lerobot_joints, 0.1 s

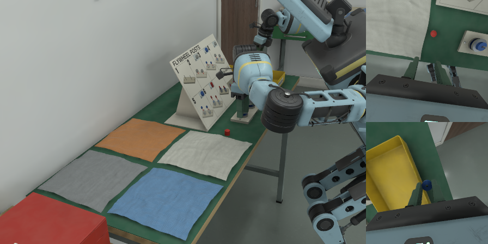R joints 123 108 -75 121 86 -90 44, 356 -565 101, 23 -15 -96, -52 -85 1, 25. L joints 130 29 -79 108 -81 101 -126, 468 96 114, 0 -1 -100, -44 -90 1, 41. Torso joints 291. Base. Camera 564 1349 721, 8 -88 -46, -100 -7 -4
{"right_j1.pos": 122.9, "right_j2.pos": 107.8, "right_j3.pos": -74.9, "right_j4.pos": 120.9, "right_j5.pos": 85.9, "right_j6.pos": -90.5, "right_j7.pos": 44.3, "right_grip.pos": 22, "left_j1.pos": 129.5, "left_j2.pos": 29.1, "left_j3.pos": -79.2, "left_j4.pos": 108.0, "left_j5.pos": -81.5, "left_j6.pos": 100.7, "left_j7.pos": -126.3, "left_grip.pos": 37, "t1.pos": 290.7, "forward.pos": 0.0, "left.pos": 0.0, "turn_left.pos": 0.0}

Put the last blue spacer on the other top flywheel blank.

{"right_j1.pos": 122.9, "right_j2.pos": 107.7, "right_j3.pos": -75.0, "right_j4.pos": 120.7, "right_j5.pos": 85.9, "right_j6.pos": -90.4, "right_j7.pos": 44.1, "right_grip.pos": 17, "left_j1.pos": 129.5, "left_j2.pos": 28.9, "left_j3.pos": -79.3, "left_j4.pos": 107.8, "left_j5.pos": -81.5, "left_j6.pos": 100.8, "left_j7.pos": -126.2, "left_grip.pos": 37, "t1.pos": 290.7, "forward.pos": 2.7, "left.pos": 15.8, "turn_left.pos": -2.1}
